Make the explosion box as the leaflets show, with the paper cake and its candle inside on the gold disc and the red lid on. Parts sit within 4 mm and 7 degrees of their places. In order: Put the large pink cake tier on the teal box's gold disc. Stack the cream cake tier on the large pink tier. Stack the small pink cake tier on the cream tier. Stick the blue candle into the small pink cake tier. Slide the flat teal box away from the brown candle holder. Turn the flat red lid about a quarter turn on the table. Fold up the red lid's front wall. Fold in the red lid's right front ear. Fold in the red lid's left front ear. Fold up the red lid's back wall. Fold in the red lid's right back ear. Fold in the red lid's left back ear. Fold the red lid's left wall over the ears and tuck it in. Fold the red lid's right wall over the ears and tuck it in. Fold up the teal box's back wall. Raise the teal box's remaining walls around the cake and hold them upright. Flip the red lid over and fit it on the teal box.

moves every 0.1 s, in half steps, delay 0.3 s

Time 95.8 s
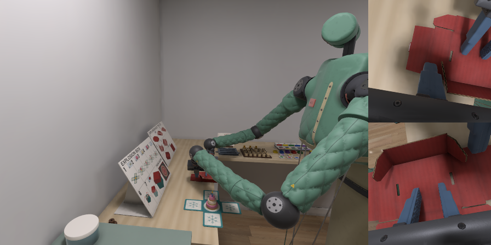C512 R543646527493582443401500511030e656594621 L521641519505590544599500489000e584601386

R536468543 L577496507507500499500
R538472544 L557512514517500498500
R534488552 L540520516521500497500
R535506559 L533524514521500497500
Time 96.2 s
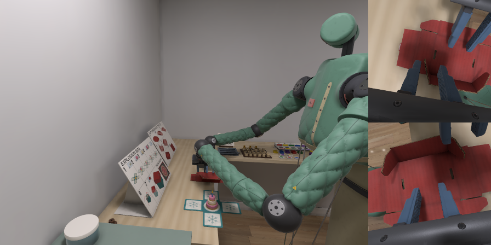C512 R545641532494582443401500511030e659590625 L530632518504590544599500490030e585601382

R539516564 L525538508514500498500
R538514563 L517550498e531524505
R524506537 L509542495
R512502514 L505532496
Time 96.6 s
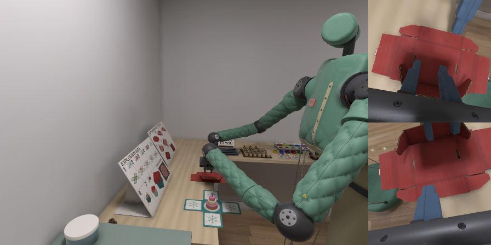C512 R552639542494582443401500510000e667584633 L540635521505583555599500490030e594607380

R502498499 L500526497
L500522497
L500512497
hold
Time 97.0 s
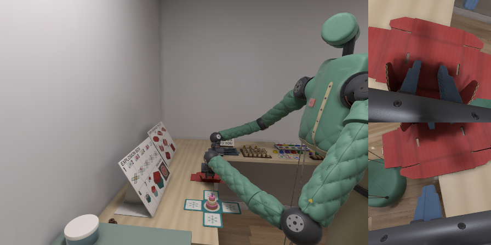C512 R557641551494582442401500510000e673579637 L542644521506582557599500490030e599611379

hold
L502508499
hold
hold
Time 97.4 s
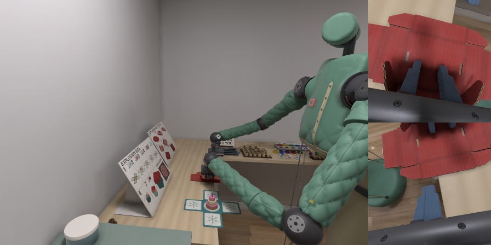C512 R557641551494582443401500510000e673579637 L542646521506582557599500490030e599611379

hold
hold
R502496499
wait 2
R501522486503500500500
R500546476
R500552476502502499500
R498538486
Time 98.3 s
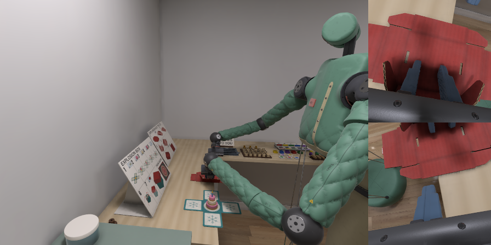C512 R557641551494582443401500510000e673579637 L542646521506582557599500490030e599611379

R498520483
R500504476
R500484479
R500470487
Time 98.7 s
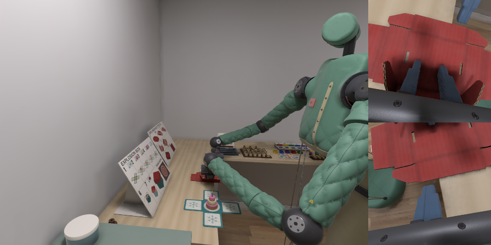C512 R557650547494582443401500511000e672584633 L542646521506582557599500490030e599611379

R499464490
R500466484
R499470477
R498474470
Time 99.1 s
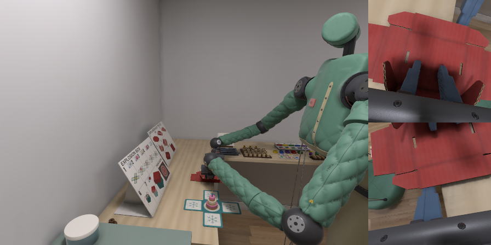C512 R557649544494583444401500511000e671585632 L542646521506582557599500490030e599611379

R497480469
R497486469
R498494467
R500500469
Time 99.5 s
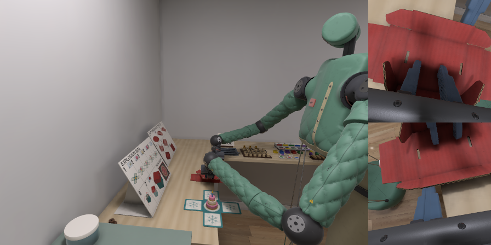C512 R556644541494583444401500511000e669585632 L542646521506582557599500490030e599611379

R499504474
R500506479
R501508483 L502508499500500500500
R501508486
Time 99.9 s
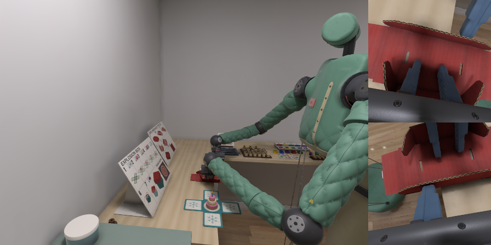C512 R556643535494583444401500511000e667587630 L542646521506582557599500489030e599611379

hold
R503500497
R502492509
R508486522
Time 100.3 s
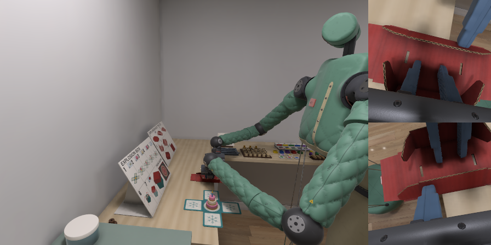C512 R555644533494582444401500511000e666589628 L542646521506581558599500489030e599611379

R524490543507500499500
R544500549516500500500
R561504525521500497500
R568506487521500497500
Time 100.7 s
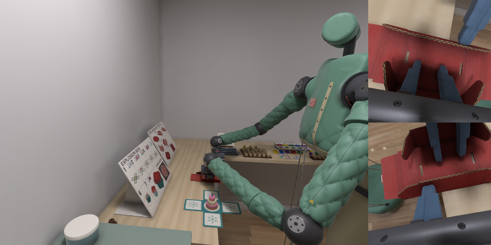C512 R555643535494582444401500511000e667587630 L542646521506581558599500489030e599611379

R540504455514500498500
R507502441507498499500
R475498443
R464500452
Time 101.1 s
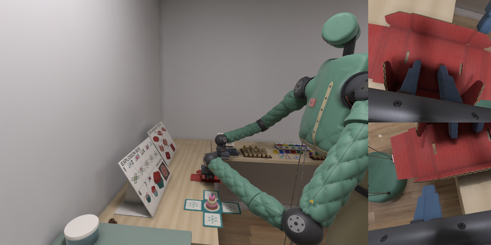C512 R566644540495589454401500511000e673582635 L542646521506581558599500489030e599611379

R457498468
R459498480
R462496493
R469496498
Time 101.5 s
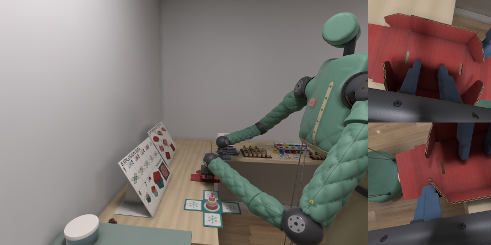C512 R564644529495590457401500511000e666588629 L542646521506581558599500489030e599611379

R483496502
R497498500
R525498502
R551496507
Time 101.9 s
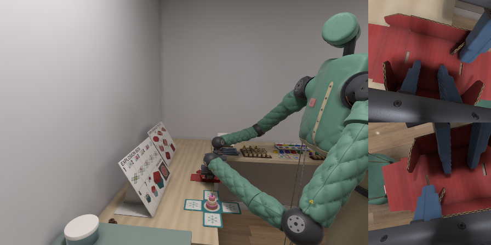C512 R556644527495590457401500511000e660590625 L542646521506581558599500489030e599611379

R566494515
R570498524
R559502539490502501500
R550512549480500501500
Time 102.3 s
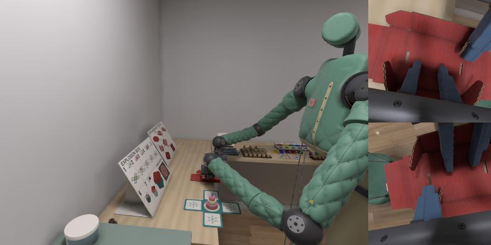C512 R559644528495590457401500511000e663589627 L542646521506581558599500489030e599611379

R533530538479500503500
R517542517481500503500
R506532500489500502500
hold
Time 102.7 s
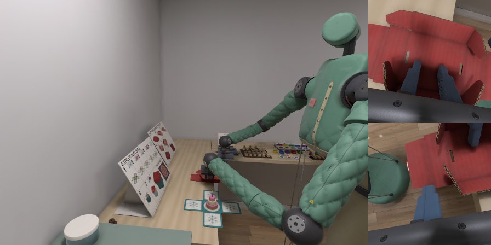C512 R572645535494587451401500511000e676582636 L542646521506581558599500489030e599611379

hold
hold
R501506489
R500514479
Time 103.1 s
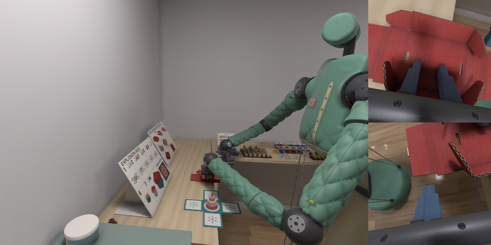C512 R574651538493582444401499511000e681582636 L542646521506581558599500489030e599611379

R498510470
R498494473
R494472481
R491458492
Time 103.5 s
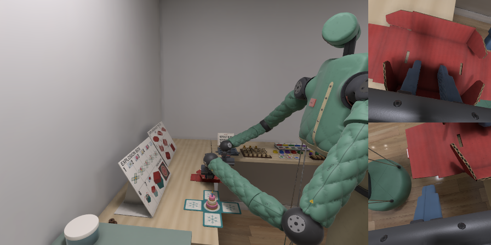C512 R574653536493582443401500511000e680583635 L542646521506581558599500489030e599611379

R482452500
R472454501
R466464500
R463474500
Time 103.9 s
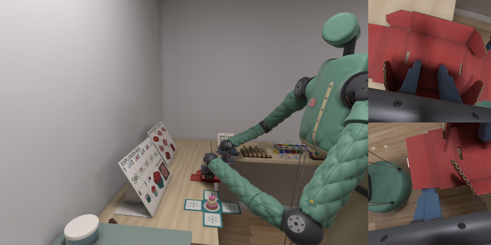C512 R572649532493582444401500511000e678584634 L542646521506581558599500489030e599611379

R463484500
R466494500
R474500501
R480500501
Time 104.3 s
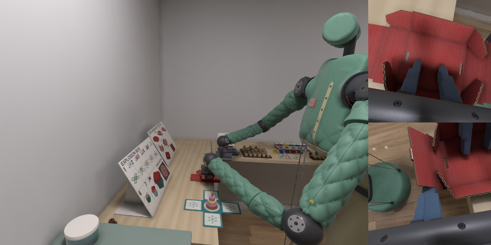C512 R566642533494582444401500511000e674583634 L542646521506581558599500490030e599611379

hold
R497498503
R513496518
R526494536
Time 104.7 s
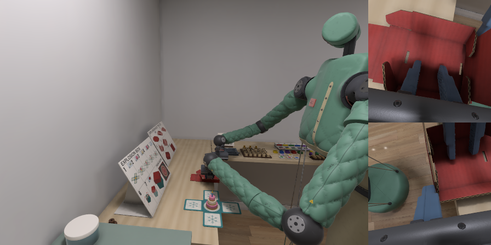C512 R561641533494582443401500511000e670585632 L542646521506581558599500490030e599611379

R521492540510500499500
R506490534517500498500
R495488528521500497500
R491492526521500497500
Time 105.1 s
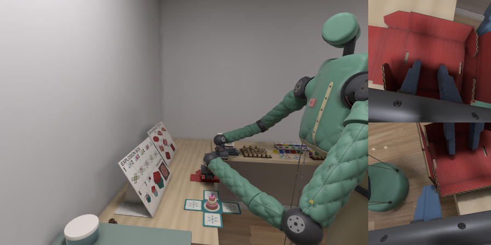C512 R563641537494582444401500511000e673582635 L541646521506581558599500490030e599611379

R465498524514500498500
R438506519
R418506512
R413502509
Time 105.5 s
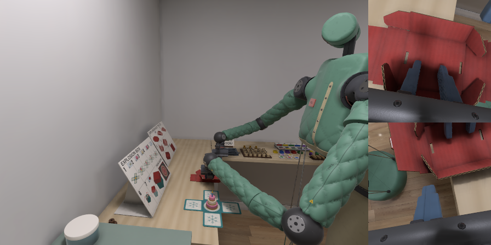C512 R562640544495589455401500511000e670578637 L541646521506581558599500490030e599611379

R409500507
R412500504
R408504503
R413510500
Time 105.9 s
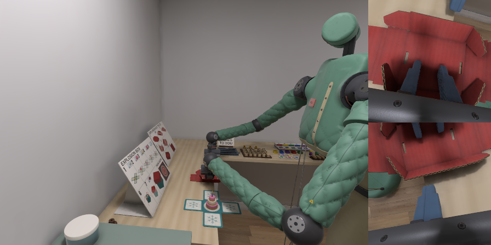C512 R547641547496590457401500511000e660582632 L541646521506581558599500490030e599611379

R438512480
R468508456
R489502441
R502500441
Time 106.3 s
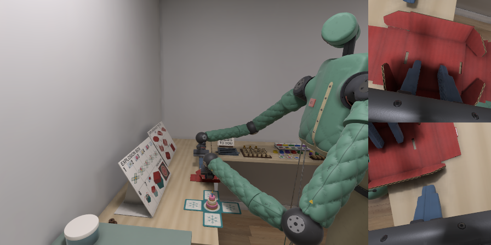C512 R528643548496590456401500510000e646586624 L541646521506581558599500490030e600611379

R516498442
R528498447
R537498458
R539498472
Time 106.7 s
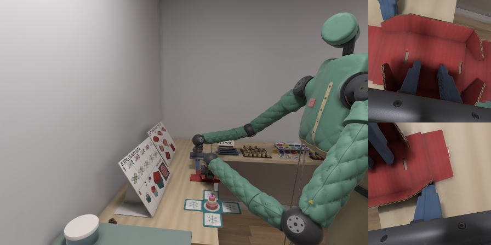C512 R524644539495590457401500511000e640589618 L541646521506581558599500490030e600611379

R539498485
R535498491
R523498496
R504496499
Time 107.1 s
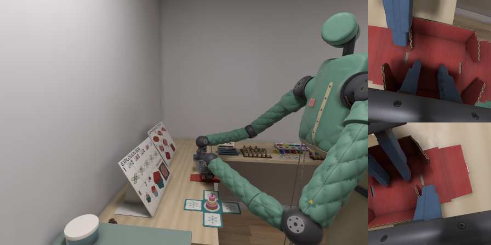C512 R530644530495590457401500511000e642591617 L541646521506581558599500490030e600611379

R477496507
R455494515
R446486523
R447480527
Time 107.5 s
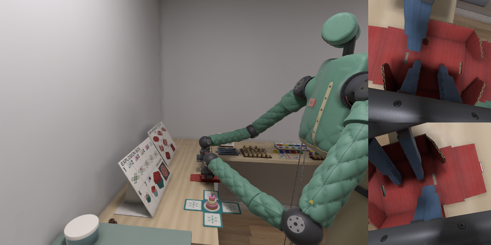C512 R534644529495590457401500511000e645591618 L541646521506581558599500490030e600611379

R467482517
R490488506
hold
hold
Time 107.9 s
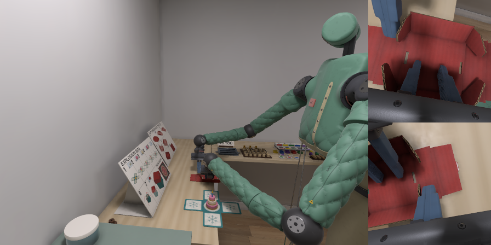C512 R524642534496590457401500511000e639590616 L541646521506581558599500490030e599611379

hold
R490478498500500500540 L504478502497498500500
R480456498503496503540 L503450503497496500500
R480444496510472512540 L499424498
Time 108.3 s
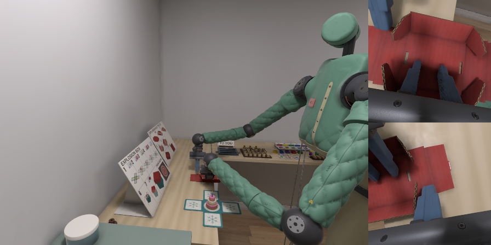C512 R523641535495590457401500511000e638589616 L541646521506581558599500490030e600611379

R491450489521444521540 L500424487500494500500
R494458484525428526540 L501442489493470498500
R496468480526424525540 L502470496485442497500
R493480480527420522540 L502486506483426499500
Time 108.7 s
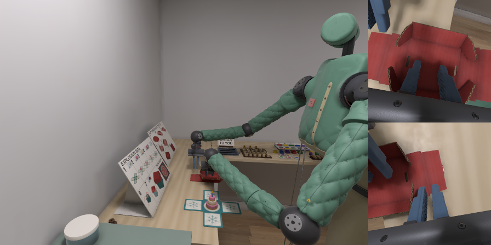C512 R520635535495591459400497503021e634587617 L541638522505582557600500491030e597610379

R492490481526422518524 L502494509487422500500
R492502481525422513500 L502498509491418502500
R492510481523422512500 L502500509497418505500
R492522481523422509500 L502498509501418510500
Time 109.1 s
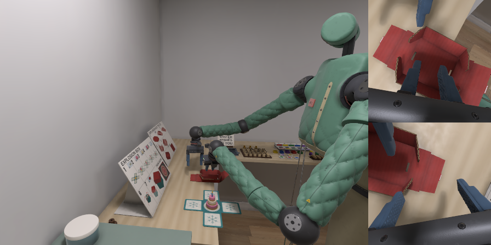C512 R518629532497596472411485457091e624579617 L541631521491586551598499518030e599612382

R493528482522422505500 L502498506503418513500
R497530487520434502500 L504500505509418516500
R498526491516450500500 L504502505511422519500
R499516496508472501500 L504506502511434519500
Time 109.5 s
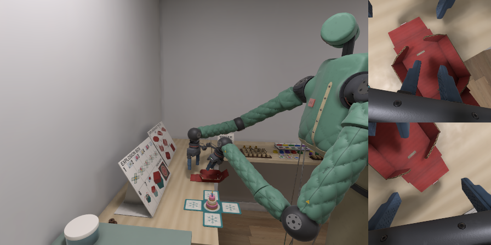C512 R516631528499599490456490411104e615574613 L541630523462587531568503573030e610621395

L503506500510452518500
L500504497506474510500
hold
R502498496
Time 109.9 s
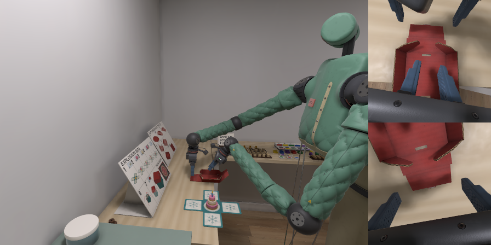C512 R515637526500600501491501400104e609572610 L541631524441580511520502598030e624628410

hold
hold
hold
R503496500 L504498499
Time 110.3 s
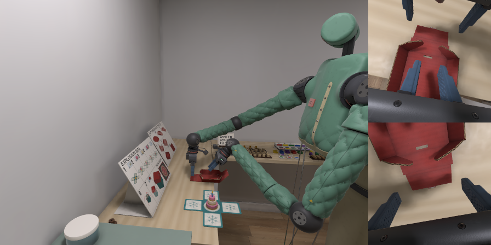C512 R515637526500600501492501400104e609572610 L541632524436577506509500600030e628629412

R504496502
hold
hold
hold
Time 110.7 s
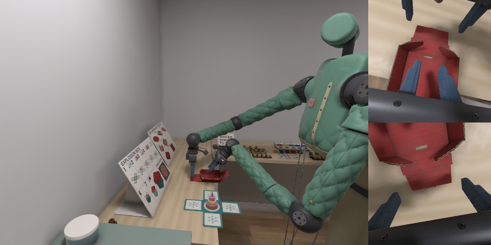C512 R515637526500600501492501400104e609572610 L541632524436577506509500600030e628629412

R502522496 L502500496503498500540
R502544493500498500500 L502504493506498500540
R502550493 L501506492508498501540
R500536494 L501506492508500501540
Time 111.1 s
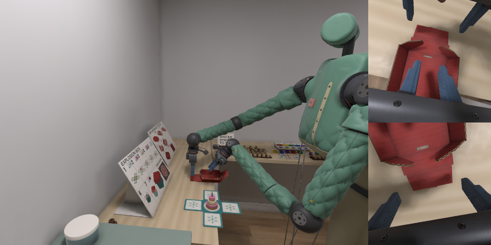C512 R515637527500600501492501400104e609572610 L541632524436577506509500600030e628629412

R502524496 L502504493508500501540
R503514497 L502504493507500499500
L502500496504498499500
L502498496
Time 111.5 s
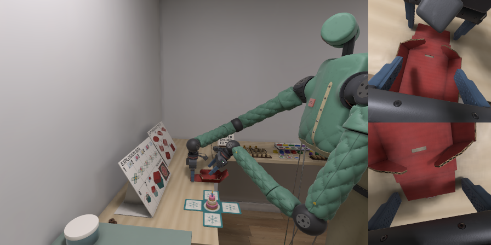C512 R515647526500600500492500400104e610575608 L541634523436576509508494600100e630630410

R502498499500500500500
hold
hold
hold
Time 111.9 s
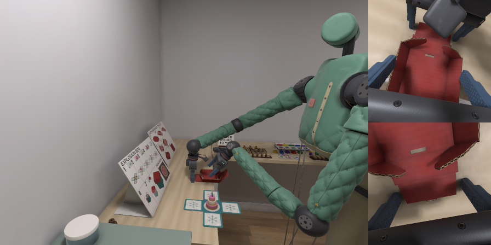C512 R515648526500600500492500400104e610576607 L541634522436576511507492599110e631631409

hold
L500498497
hold
hold
hold
R500498497500500500483
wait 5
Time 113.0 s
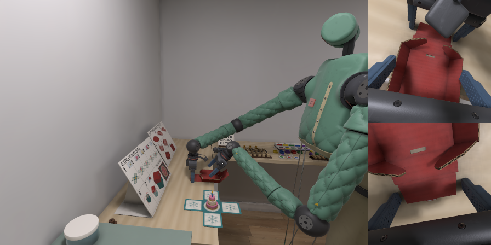C512 R515648526500600500492500400098e610576607 L541634522436576511507492599110e631631409

L503502497
L503510497
L502516499
L500516497
L501508502
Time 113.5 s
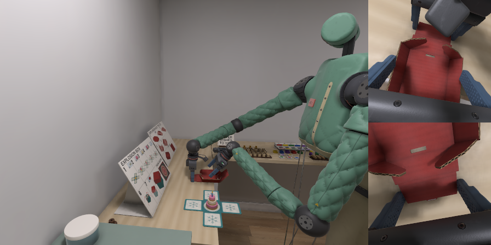C512 R515648526500600500492500400090e610576607 L541635522436576511507492599110e632631409

L502500506
L503494513e486496512
L503494516
L503500513496500501500
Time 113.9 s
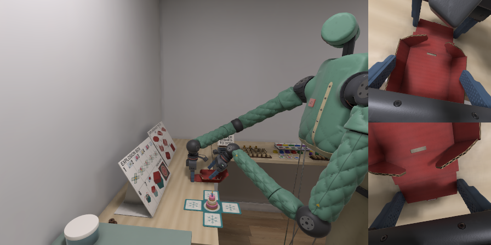C512 R515648526500600500493500400090e610576607 L541638522436576510507492599110e633631409

L502508509483500502500
L503512503477500501500
L501508502
R503492497 L502504496500502500500
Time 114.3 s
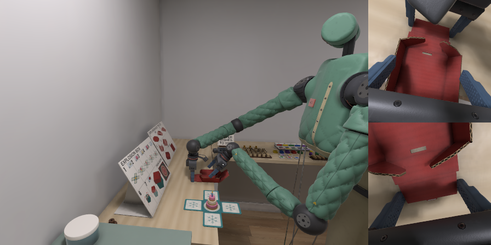C512 R515648526500600500493500400090e610576607 L541637525436576509507494600110e631630411

R504482499 L501502486507502499500
R509468498 L501502483509500498500
R515458495
R523454496
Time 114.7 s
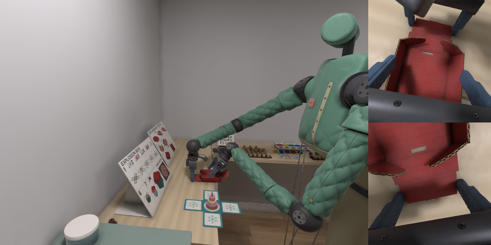C512 R515648526500600500492500400090e610576607 L541638525435576502507503600110e629630414

R531456497
R537464497
R539472496
R533482495
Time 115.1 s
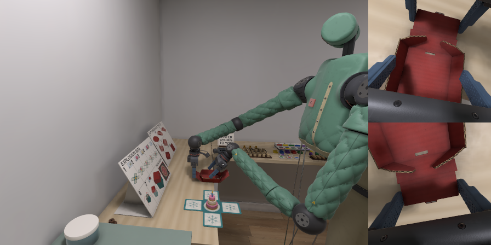C512 R518640526500600500492500400090e610574610 L542638524435576504507500600110e630630412

R527488495
R517492496
R510494497
hold
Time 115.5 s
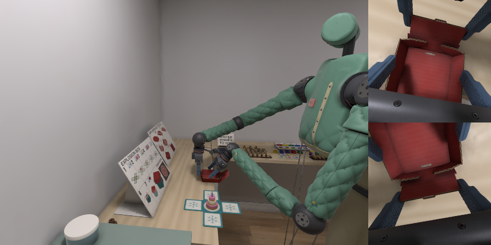C512 R525636525500600500492500400090e613572614 L542638524435576504507500600110e630630412

hold
hold
R502496499500500500514 L499502496500500500478
hold
hold
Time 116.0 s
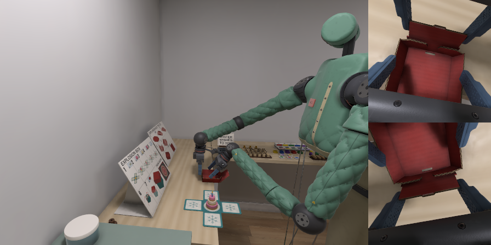C512 R526635525500600500492500400090e614572615 L542638524436576504507500600110e630630412

hold
R490482498 L500508497
R470456499 L500510497
R459450498493516492500
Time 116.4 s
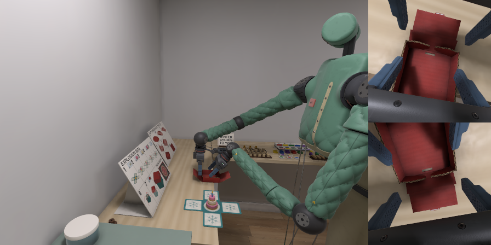C512 R526635525500600500492500400104e614572615 L542638524435576505507500600088e630630412

R462474496482546482500
R471496493474570472500
R475504490476580468500
R475498490486580465500
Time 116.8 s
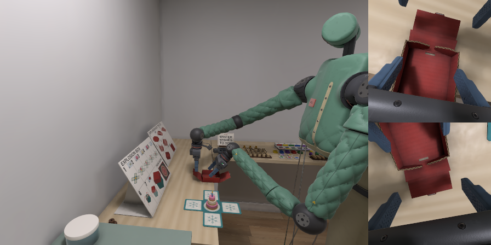C512 R520628525503600496485497401104e611570613 L542638524435576505507500600088e630630412

R474496491497580463500
R472492498511576467500 L499510496
R470492505523576472500
R470496515536574477500
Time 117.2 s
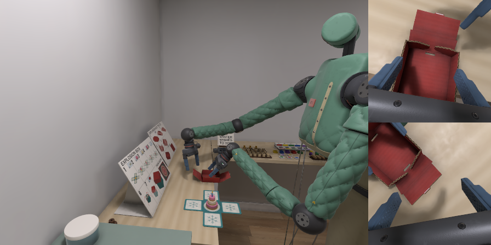C512 R515629523519595476434494425104e610577607 L542638524435576504507500600089e630630412

R470502523545570482500
R475506526545560488500
R483504523540550495500
R493502516528532499500
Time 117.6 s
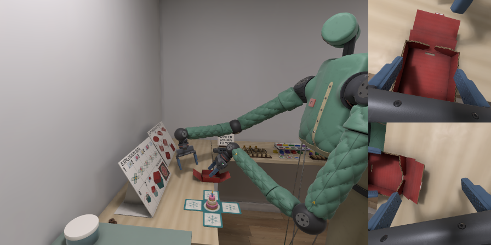C512 R508629526525595482406519471104e604577600 L542638524435576505507500600089e630630412

R498498507514514501500
hold
hold
hold
